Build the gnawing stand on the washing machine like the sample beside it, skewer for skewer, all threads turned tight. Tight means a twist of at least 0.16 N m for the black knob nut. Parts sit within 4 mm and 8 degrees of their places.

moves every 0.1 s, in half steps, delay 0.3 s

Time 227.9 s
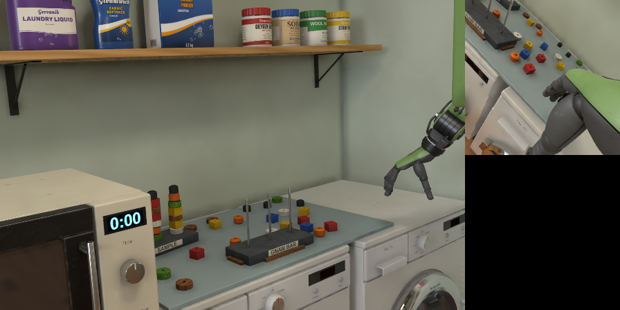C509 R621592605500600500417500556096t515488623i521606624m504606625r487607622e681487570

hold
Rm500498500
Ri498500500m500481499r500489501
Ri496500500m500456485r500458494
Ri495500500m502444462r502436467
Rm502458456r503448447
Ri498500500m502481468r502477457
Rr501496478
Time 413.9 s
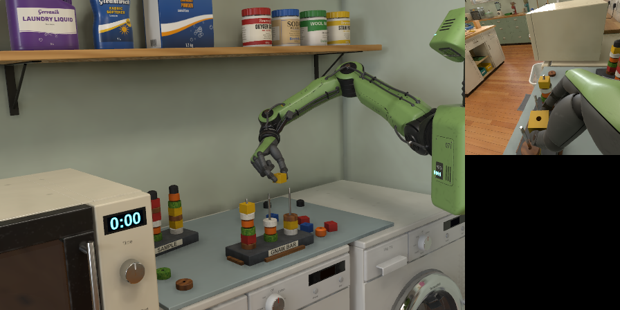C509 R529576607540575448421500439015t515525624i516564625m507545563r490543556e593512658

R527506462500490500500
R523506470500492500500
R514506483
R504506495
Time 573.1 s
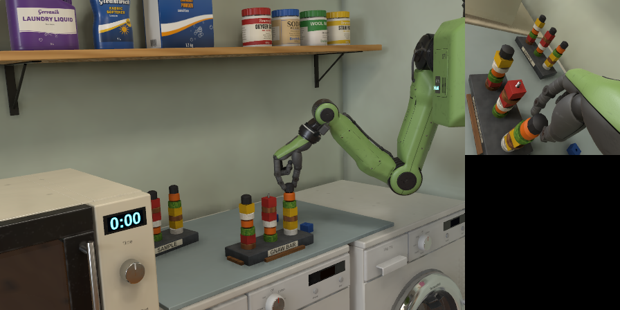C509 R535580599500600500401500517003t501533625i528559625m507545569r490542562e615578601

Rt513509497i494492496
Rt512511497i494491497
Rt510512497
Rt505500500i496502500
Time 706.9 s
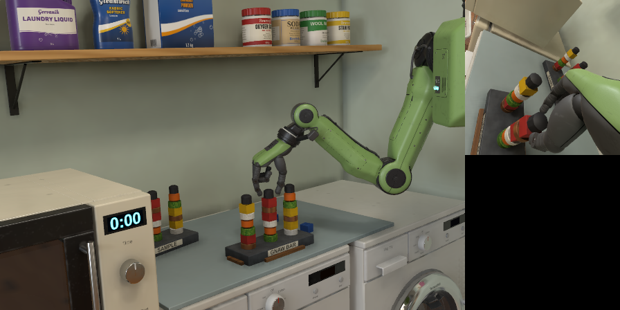C509 R521581587498599510402500480021t515522624i515571626m507543574r490540566e603575588

R503502497512482505500
R501502498509488505500
hold
hold
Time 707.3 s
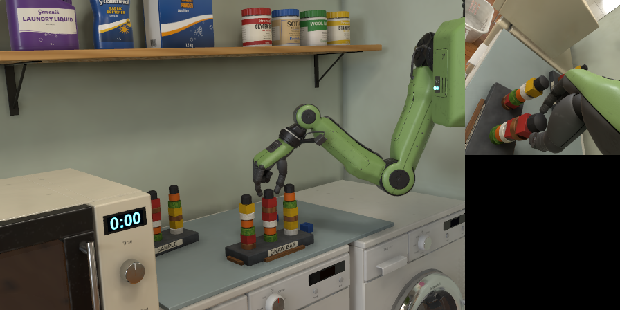C509 R521581586490597523408500460021t515522624i515571626m507543574r490540566e605575586

R500498500500500500500
hold
hold
hold
Rt500504500i500495500
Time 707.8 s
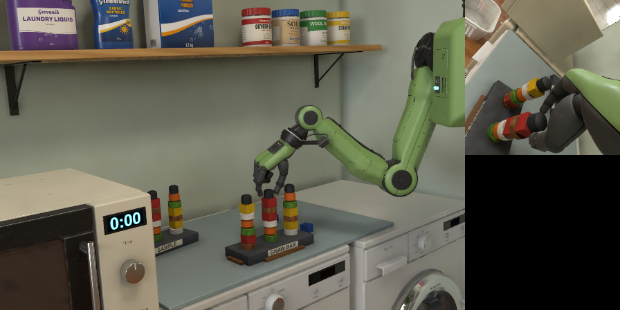C509 R521581586486596526411500455021t515522624i515571626m507543574r490540566e606576586

hold
Rt500504500i500495500
Rt500504500i500494500
Ri500499500
Rt500499500i500497499
Rt501511497i502486496m500500499r500500499
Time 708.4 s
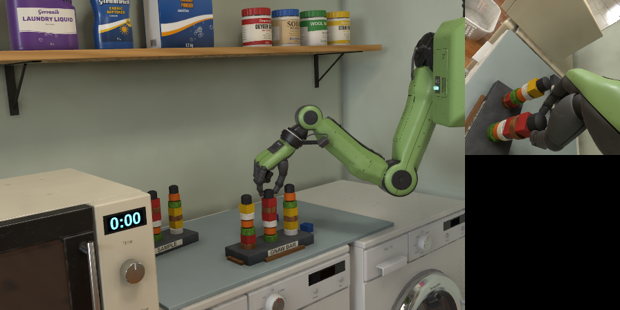C509 R521581586486596526411500455015t515525624i515567626m507543574r490540566e606576586

Rt502523493i504475491m500500497r500500497
Rt503531488i505468486
Ri505470486m500500497r500500497
Rt503531488i505469486m500500497r500500497
Rm500500497
Rm500500497r500501497
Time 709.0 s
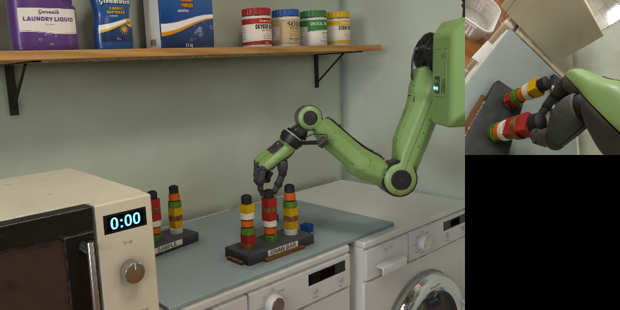C509 R520581587487596526411500455011t515528624i516564625m507544572r490540563e606576586

hold
Rm500500497r500501497
hold
Rm500500497r500501498
R501496498
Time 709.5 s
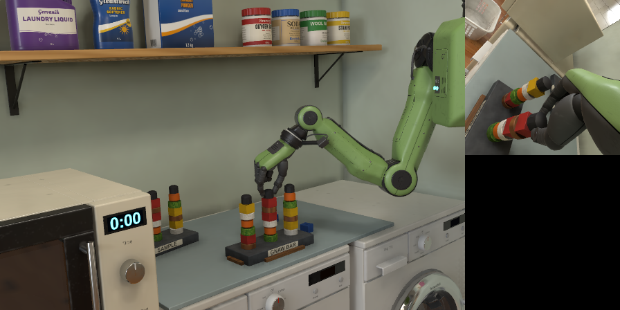C509 R521581586487596526411500455010t515528624i515564625m507544567r490541559e606576586

hold
Rm500501498r500501499
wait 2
R501498498497504497500
R501498498491512495500
R500498500487518494500
R502498501484522494500
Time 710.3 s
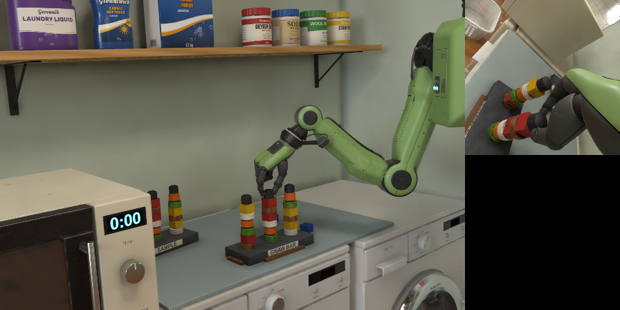C509 R521581586487596526411500455011t515528624i515564625m507545563r490543556e606576586

R502498501483526496500
R500498503483528496500
R502498504483528496500t509530488
R500498506483528496500
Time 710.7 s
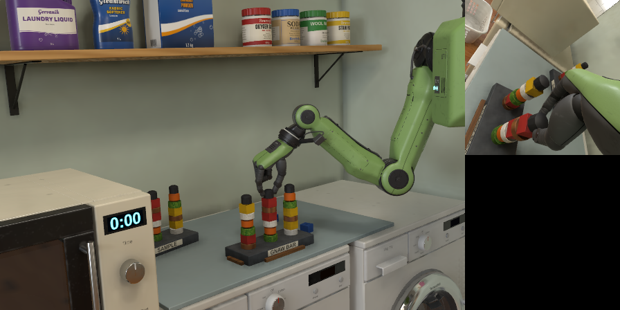C509 R521581586493598519406500466011t512528624i515564625m507545562r490543556e604575587

R500498506484526497500t512530488
R500498506486524498500
R503498505487520500500
R503498505492516501500t515531488i506471487
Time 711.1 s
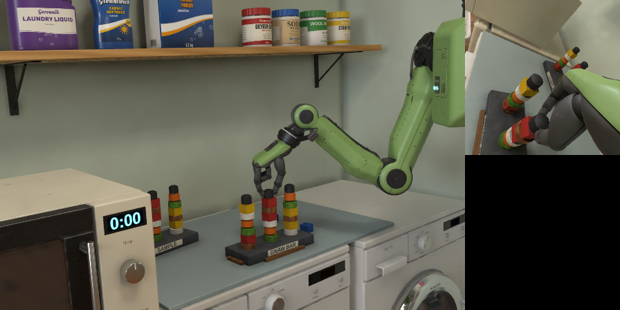C509 R520581586499600506401500486010t509529623i515563625m507545562r490543556e603575588

R502498504496508499500
hold
R503498503500502500500t518531488
hold
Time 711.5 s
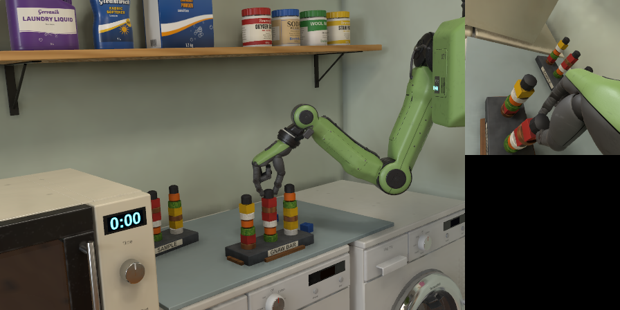C509 R520581586500600497400500500010t507529623i515563625m507545562r490543556e604575590

hold
Rt510516496i502485495
Rt499500500i500499500
Rt500499500i500501500
Rt500497500i500502500
R502498504t501496500i500503500
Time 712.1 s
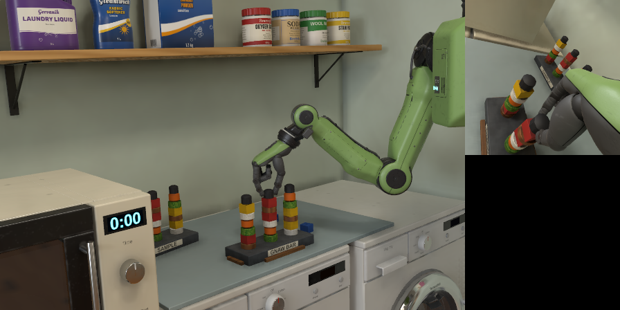C509 R520581586500600496400500501011t507528623i515563625m507545562r490543556e604575590

Rt503493500i500506499m500499503r500499502
Rt505495501i500507500m500499507r500499505
Rt506497501i500505500m500498507r500499505
Rt505500501i500502500m499499507r500499506
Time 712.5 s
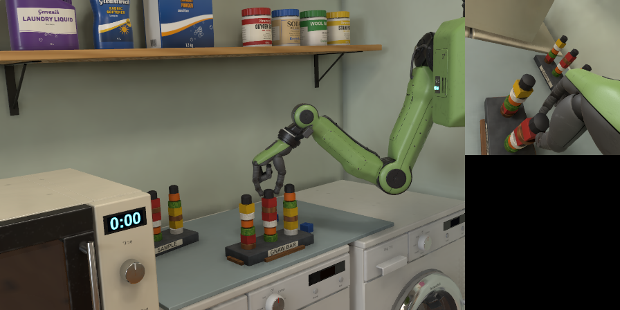C509 R521581586500600496400500501016t507525623i515567626m507545562r490543556e604575590

Rm499500505r500499505
Rt502500500i500499500r500499504
hold
Rt501500500m500501501
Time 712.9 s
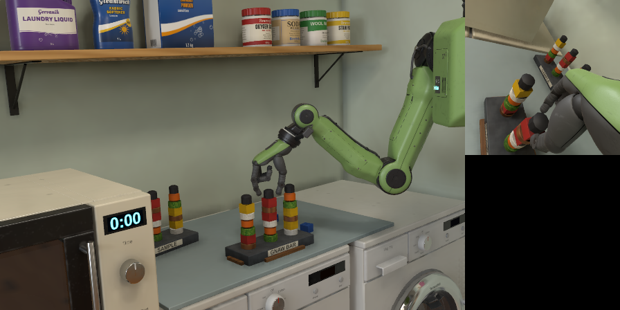C509 R521581587500600496400500501022t513521624i515573625m506542571r490541563e604575590

hold
hold
Rm500500501
Rr500500501
R500502500
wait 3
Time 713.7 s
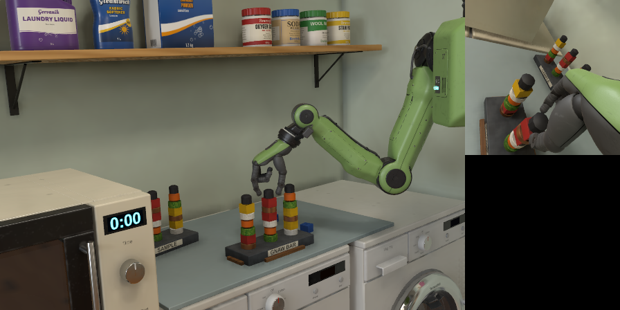C509 R521581587500600496400500501022t515521624i515572625m506543574r490541566e604575590

Rt501493500i500507500
R500494500
R498470499t500494500
R495442496499500502500
R485416487496498507500
R473402477495498515500
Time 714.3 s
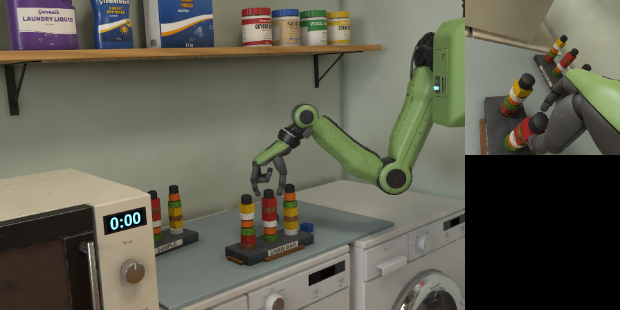C509 R521581587500600496400500501029t515517624i515577625m506543574r490541566e604575590

R464406469492498519500
R462418465490498521500
R468436470492498519500
R476454479495498515500
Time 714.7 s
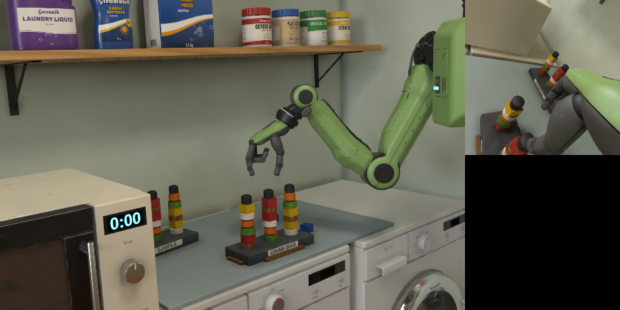C509 R517564584494600494400494500032t515514624i515579625m506543574r490541566e594570588

R486476488
hold
R501500498499500502500
hold
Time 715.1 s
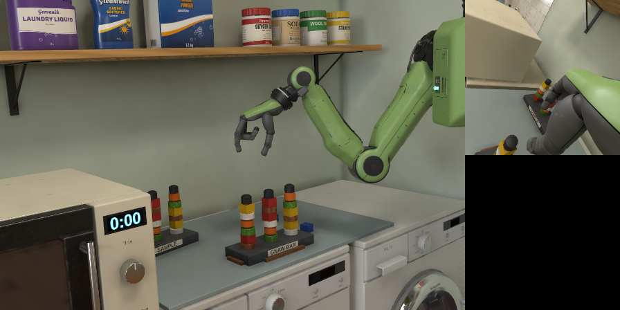C509 R510549578481597488402481499032t515514624i515579625m506543574r490541566e586565583

R501500498500500500500
R500500500
hold
hold
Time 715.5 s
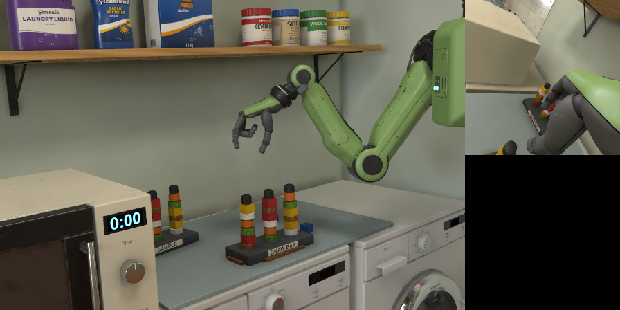C509 R509548577480597488402480499032t515514624i515579625m506543574r490541566e586565583

hold
hold
hold
hold
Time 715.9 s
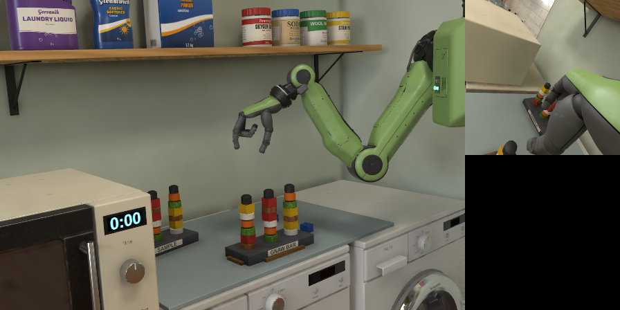C509 R509548577480597488402480499032t515514624i515579625m506543574r490541566e586565583

hold
hold
hold
hold
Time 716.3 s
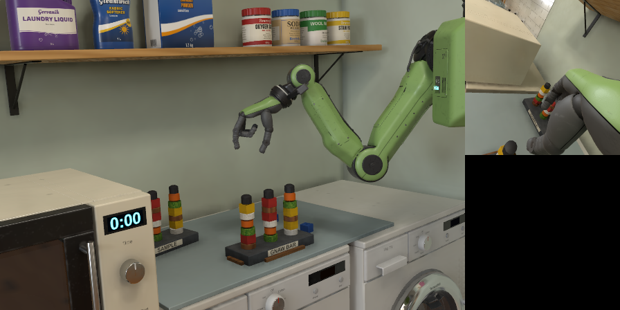C509 R509548577480597488402480499032t515514624i515579625m506543574r490541566e586565583

done
